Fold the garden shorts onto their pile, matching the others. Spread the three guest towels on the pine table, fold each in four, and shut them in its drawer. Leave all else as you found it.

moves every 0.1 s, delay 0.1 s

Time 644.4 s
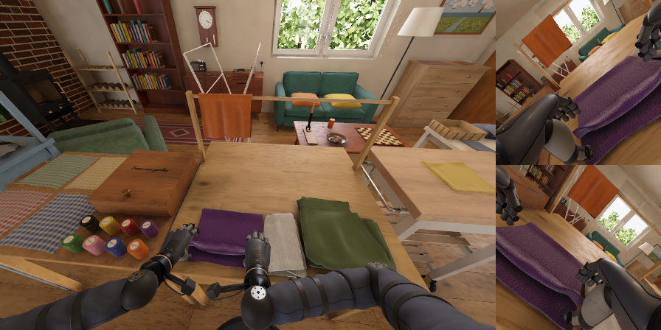C542 R505648305502594533505467594060t515509624i521584626m504585625r488585621l472587609e583619275 L453648312507594533481533408060t515491625i521416625m504416626r487415621l472413609e373594239 E500541

R500494501496495499500 L500495501496505501500
R500494502495491499500 L501494502495509502500
R500493503494487499500 L501493503495512503500
R500493504494485499500 L501492504495514502500
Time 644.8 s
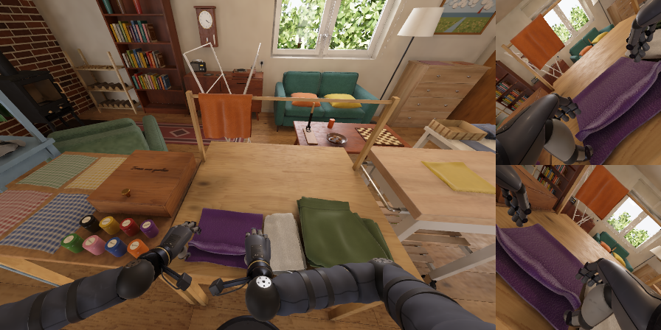C542 R505646306499597526492474596060t515509624i521584626m504585625r488585621l472587609e588616277 L454645313507597525468526409060t515491625i521416625m504416626r487415621l472413609e371589243 E500541

R500492505494485499500e517481512 L502493504494514502500
R499492506494485499500e516480513 L502493505494514502500
R499493507494485499500e515480511 L502493506495514502500
R499494507495486499500e514481509 L502494507495514503500
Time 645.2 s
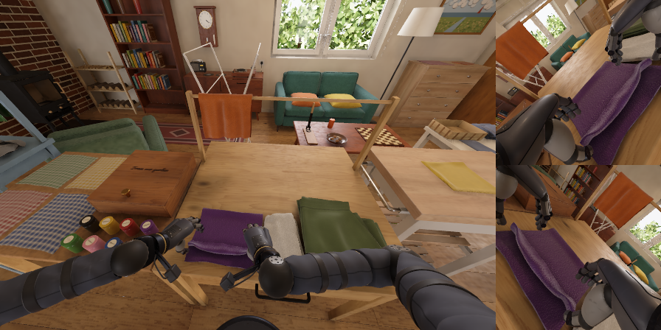C542 R504642308496599516469484594060t515509624i521584626m504585625r488585621l472587609e595607282 L454642315508599515449517416060t515491625i521416625m504416626r487415621l472413609e369582248 E500541

R499495506495486499500 L503496506495514503500
R498497506495485499500 L504497505496515502500
R498499506497485499500 L504499505497515502500
R498500506498485499500 L503500505498515501500
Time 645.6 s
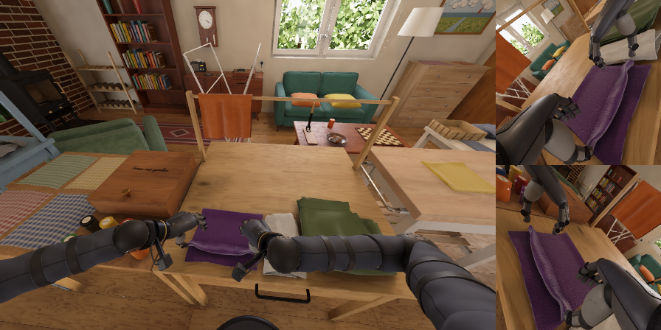C542 R503641311495599509449490585060t515509624i521584626m504585625r488585621l472587609e600600285 L456641317506600508431510429060t515491625i521416625m504416626r487415621l472413609e369579254 E500541

R498501506498485499500 L503500505499516501500
R498501506499485499500 L504501505499516502500
R498502505499485499500 L504502505499516502500
R497502506499484499500 L505502505499516501500
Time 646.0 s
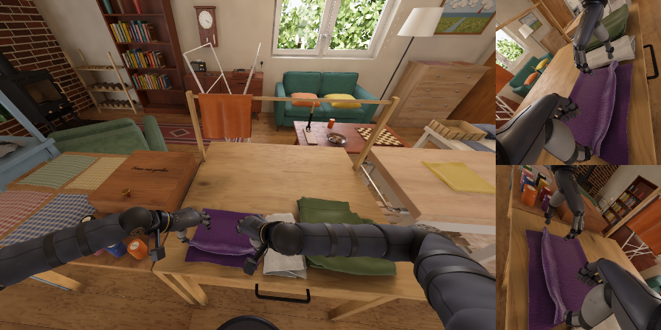C542 R503642313496600506430493571060t515509624i521584626m504585625r488585621l472587609e603594288 L457642319505600504415507447060t515491625i521416625m504416626r487415621l472413609e371578260 E500541

R497502506499484499500e502482510 L504502505499516501500
R497503506499485498500 L505503505499516502500
R497504507499485499500 L505504506500516502500
R496505507498485499500 L505505506500516501500
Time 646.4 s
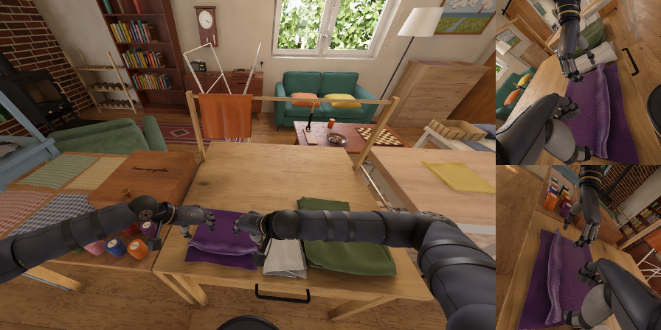C542 R501643316497600503415496552060t515509624i521584626m504585625r488585621l472587609e603587292 L459643321504600502405504470060t515491625i521416625m504416626r487415621l472413609e374580266 E500541

R496505507499485499500 L505505506499515501500
R495506507499485499500 L506506506499515502500
R496507506499486499500 L506506506500515501500
R498504504499491499500 L504504503500509501500
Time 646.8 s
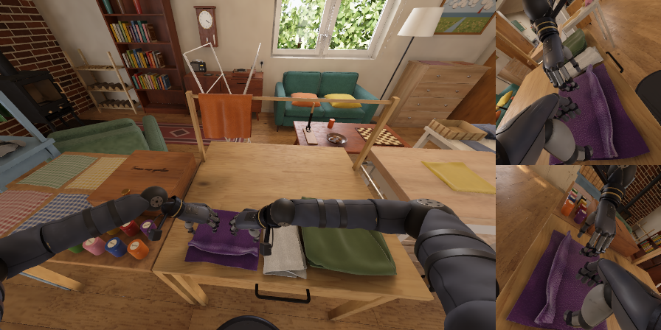C542 R499646319498600501405498532060t515509624i521584626m504585625r488585621l472587609e600581297 L462646324502600500400502493060t515491625i521416625m504416626r487415621l472413609e379584273 E500541

hold
L500500499500500500500
hold
hold
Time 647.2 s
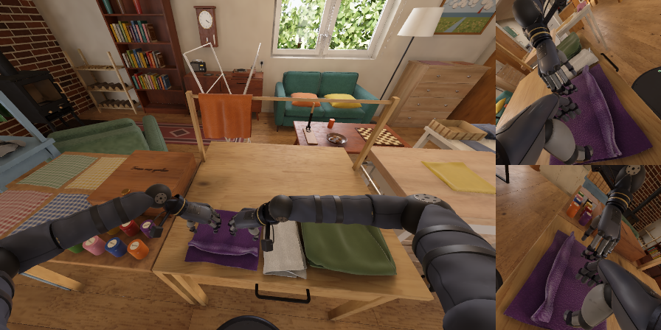C542 R499646319499600500404499529060t515509624i521584626m504585625r488585621l472587609e600581298 L462646324502600500400502495060t515491625i521416625m504416626r487415621l472413609e380584274 E500541

R500503500 L500503500
R500507500 L500507500
R500511499 L500510499
R500512498 L499512498
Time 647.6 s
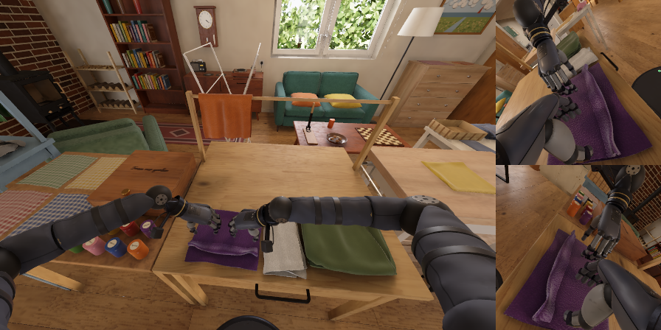C542 R499649319499600500404499529060t515509624i521584626m504585625r488585621l472587609e599582297 L462649324502600500400502495060t515491625i521416625m504416626r487415621l472413609e380585273 E500541

R500511497 L499511497
R500508497 L500508497e500500500
R500504496 L500505496
R500502494 L499502495
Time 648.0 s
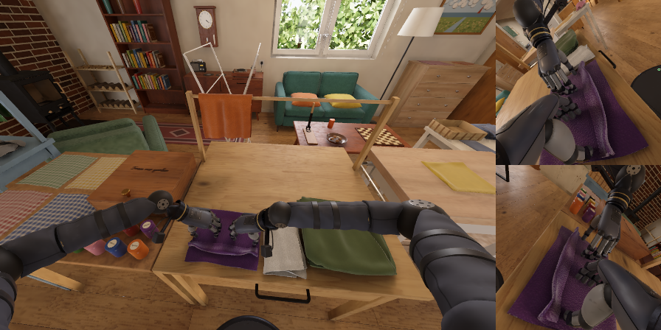C542 R499653317499600500404499529060t515509624i521584626m504585625r488585621l472587609e599585296 L462653323502600500400502495060t515491625i521416625m504416626r487415621l472413609e380586273 E500541

R499501492 L499500492
R499500490 L499500489
R499500488 L499500488
R499500488 L499500487t501500500
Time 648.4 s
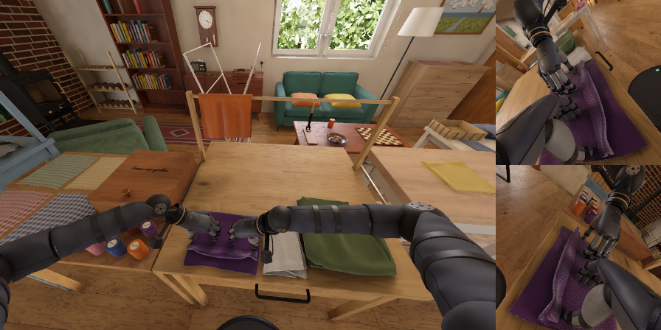C542 R499653313499600500404499529060t515509624i521585626m504585625r488585621l472587609e600586295 L461653318502600500400502495060t514491625i521416625m504416626r487415621l472413609e379585270 E500541

R499500487 L499500487
R499500487e502502498 L499500487
R499500488e501502498 L499500488
R499499489e501503498 L499499490
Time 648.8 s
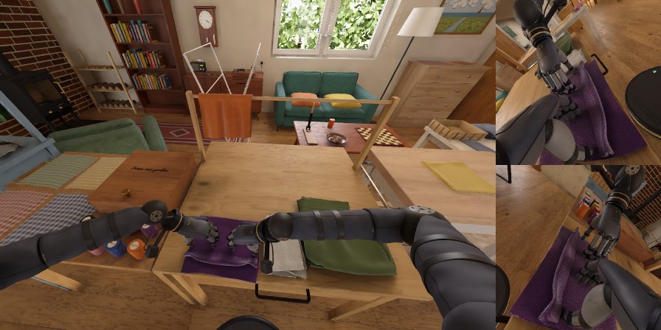C542 R498653308499600500404499529060t515509624i521585626m504585625r488585621l472587609e600588294 L461653313502600500400502495060t515491625i521416625m504416626r487415621l472413609e376584267 E500541

R499497490e502502498 L499497490
R499496490e502502498 L499496490
R499496489e501502498 L500496489
R499497489 L499497489
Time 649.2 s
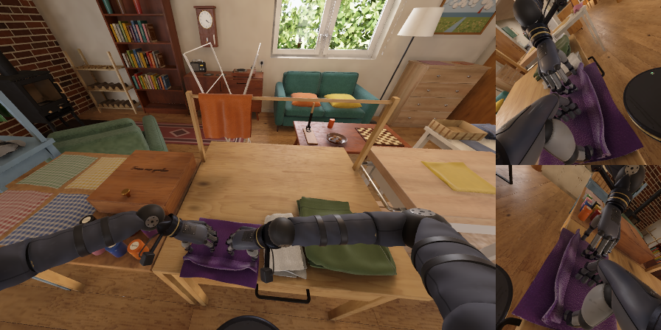C542 R498651303499600500404499529060t515509624i521585626m504585625r488585621l472587609e601589293 L460651308502600500400502495060t515491625i521416625m504416626r487415621l472413609e374582265 E500541

R499499490 L499499490
R499501490 L499501490
R499501489 L499501489
R499501489 L499501489
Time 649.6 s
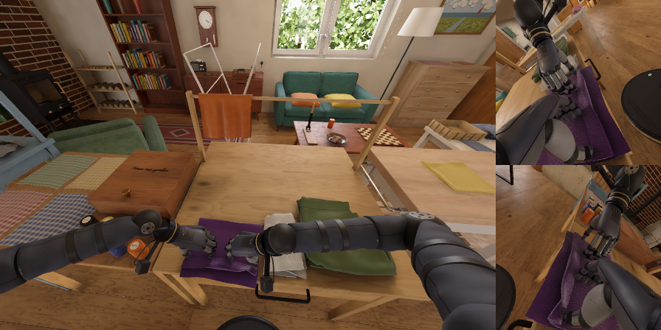C542 R497651298499600500404499529060t515509624i521585626m504585625r488585621l472587609e601591292 L460651304502600500400502495060t515491625i521416625m504416626r487415621l472413609e373581262 E500541

R499501489 L500501489
R499501488 L499501489
R499500488 L499500488
R499499489 L499499489
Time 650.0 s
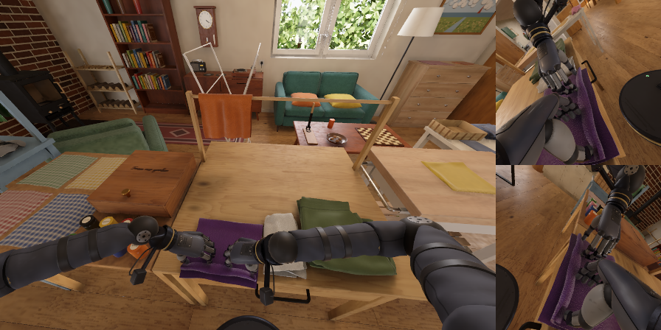C542 R497652294499600500404499529060t515509624i521585626m504585625r488585621l472587609e601593290 L459652299502600500400502495060t515491625i521416625m504416626r487415621l472413609e371580259 E500541

R499496492 L500496493
R500492497 L500492497
R500484501 L499484501
R500478503 L500477502
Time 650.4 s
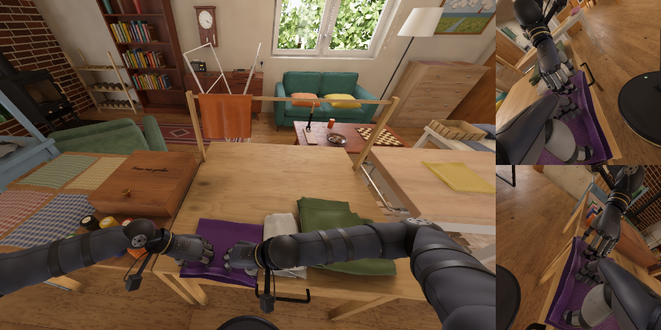C542 R497649292499600500404499529060t515509624i521585626m504585625r488585621l472587609e601594290 L459649297502600500400502495060t515491625i521416625m504416626r487415621l472413609e371579258 E500541

R500477503 L501477503
R501481503 L500482503
R501490502 L500490503
R500497501
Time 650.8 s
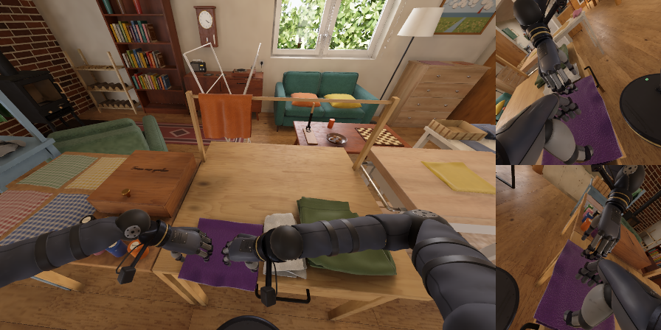C542 R497640293499600500404499529060t515509624i521585626m504585625r488585621l472587609e601589293 L459640298502600500400502495060t515491625i521416625m504416626r487415621l472413609e369575258 E500541

hold
hold
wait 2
R502500509t500507500i500493500m500493500r500492500l500494500e502493503 L502500499500501500500t500493500i500508500m500508500r500508500l500509500
R504500519500499500500t500503500i500499500m500499500r500495500l500495500e504488504 L504500499t500497500i500502500m500501500r500506500l500507500
